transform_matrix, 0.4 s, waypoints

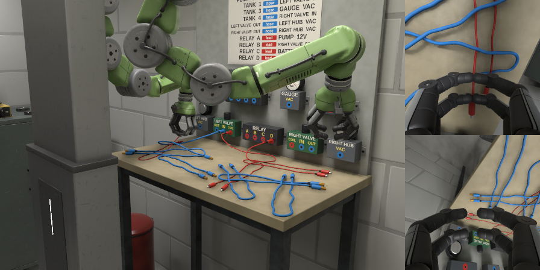R 407 -416 179, 33 24 -91, -58 82 0, 13, tips 18 -15 130, 18 14 130, -18 15 130, -18 -14 130. L 511 299 49, -8 5 -100, -25 96 7, 0, tips 18 7 132, 18 -6 133, -18 -8 130, -18 8 130. Base. Camera -512 -889 395, 68 70 -21, 72 -69 0
right matrix: -0.745 -0.578 0.332 0.407 -0.528 0.816 0.237 -0.416 -0.408 0.001 -0.913 0.179; gripper: 0.013; thumb: 0.018 -0.015 0.130; index: 0.018 0.014 0.130; middle: -0.018 0.015 0.130; ring: -0.018 -0.014 0.130
left matrix: -0.964 -0.255 -0.080 0.511 -0.259 0.965 0.048 0.299 0.065 0.067 -0.996 0.049; gripper: 0.000; thumb: 0.018 0.007 0.132; index: 0.018 -0.006 0.133; middle: -0.018 -0.008 0.130; ring: -0.018 0.008 0.130
base: 0.000 0.000 0.000

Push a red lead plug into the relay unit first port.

right matrix: -0.745 -0.578 0.332 0.406 -0.527 0.816 0.237 -0.417 -0.408 0.002 -0.913 0.178; gripper: 0.014; index: 0.018 0.015 0.130; middle: -0.018 0.014 0.131; ring: -0.018 -0.015 0.130
left matrix: -0.989 -0.145 -0.014 0.520 -0.146 0.989 0.036 0.197 0.009 0.038 -0.999 0.084; thumb: 0.018 -0.011 0.117; index: 0.018 0.021 0.110; middle: -0.018 0.015 0.113; ring: -0.018 -0.015 0.113
